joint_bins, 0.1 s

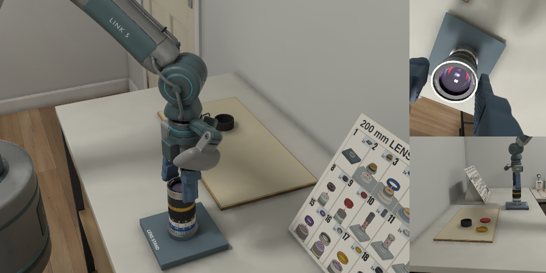R joints 37 26 107 -3 45 135, 444 -319 141, 0 -4 -100, 18 -98 4, 64. Torso joints 163. Base. Camera 172 -1038 757, 33 78 -53, 92 -40 0

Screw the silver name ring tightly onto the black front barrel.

127 129 126 131 129 86 181 128 128 128 128
